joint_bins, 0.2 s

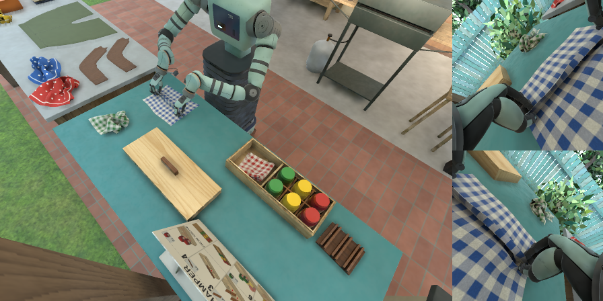R joints 43 31 -43 102 45 -100 90, 533 -116 792, 1 0 -100, 100 -6 1, 0, tips 14 35 102, 18 48 104, 4 49 104. L joints 43 27 -39 99 44 -95 77, 543 95 793, 0 -1 -100, -100 7 0, 3, tips 14 -35 102, 18 -49 104, 4 -52 104. Torso joints 220. Base. Camera 1006 773 1646, -45 -33 -83, -68 73 7

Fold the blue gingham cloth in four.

128 128 128 128 128 128 128 0 128 128 128 128 127 128 128 127 127 129 127 129 129 130 123 130 55 128 134 129 128 125 128 128 126 128 128 128 128 128
